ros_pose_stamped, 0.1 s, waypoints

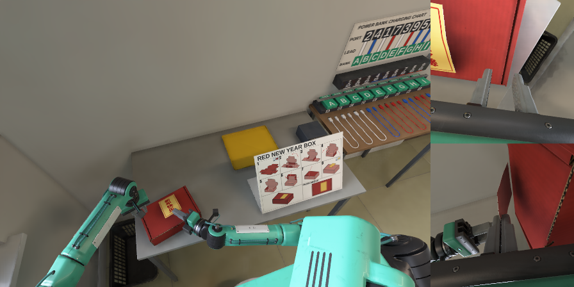R 532 251 926, 77 62 -16, -17 -4 -98, 0. L 577 393 936, 0 1 -100, -22 98 1, 30. Base. Camera 89 167 1872, 61 -15 -78, -31 -95 -5
right_pose: {position: {x: 0.5315, y: 0.2509, z: 0.9257}, orientation: {x: -0.674, y: 0.353, z: -0.260, w: 0.594}}
right_gripper: {position: 0.0002}
left_pose: {position: {x: 0.5775, y: 0.3929, z: 0.9358}, orientation: {x: -0.109, y: 0.994, z: 0.003, w: 0.001}}
left_gripper: {position: 0.0300}
base: {forward: 0.0000, left: 0.0000, turn_left: 0.000}

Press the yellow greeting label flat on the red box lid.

right_pose: {position: {x: 0.5263, y: 0.2464, z: 0.9042}, orientation: {x: -0.676, y: 0.353, z: -0.256, w: 0.594}}
right_gripper: {position: 0.0004}
left_pose: {position: {x: 0.5938, y: 0.3291, z: 0.9256}, orientation: {x: -0.110, y: 0.994, z: 0.004, w: 0.002}}
base: {forward: -0.0003, left: 0.0005, turn_left: 0.001}
